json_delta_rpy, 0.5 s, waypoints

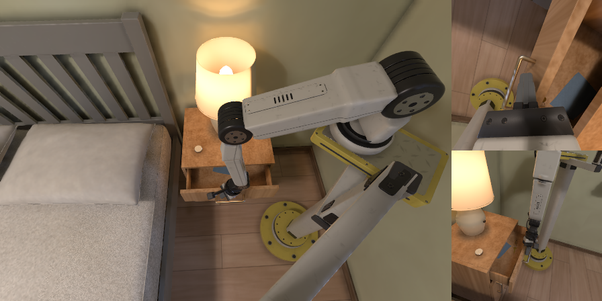R 351 234 542, 27 28 -92, 94 -29 19, 0. Camera 154 431 1429, 33 -37 -87, -74 -67 0

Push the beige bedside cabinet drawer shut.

{"arm": {"position": {"x": 62.7, "y": -64.0, "z": -0.3}, "rotation": {"roll": 0.0, "pitch": 0.0, "yaw": -0.1}}}
